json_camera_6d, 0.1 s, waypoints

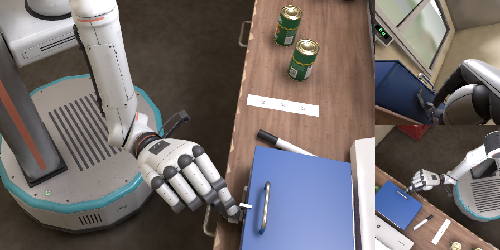R 69 150 679, 64 75 -15, 14 -31 -94, 0, tips 24 55 176, 25 77 177, 9 63 89, -15 60 80, -31 60 72. Camera 671, 2 -59 -80
{"arm": {"position": [0.069, 0.150, 0.679], "rotation": [0.756, -0.581, 0.300, 0.136, -0.309, -0.941], "gripper": 0.000, "thumb": [0.024, 0.055, 0.176], "index": [0.025, 0.077, 0.177], "middle": [0.009, 0.063, 0.089], "ring": [-0.015, 0.060, 0.080], "little": [-0.031, 0.060, 0.072]}}

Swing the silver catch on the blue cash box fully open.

{"arm": {"position": [0.069, 0.150, 0.678], "rotation": [0.756, -0.517, 0.401, 0.164, -0.443, -0.881], "gripper": 0.001, "thumb": [0.024, 0.076, 0.167], "index": [0.027, 0.057, 0.168], "middle": [0.009, 0.063, 0.089], "ring": [-0.015, 0.061, 0.080], "little": [-0.031, 0.060, 0.072]}}
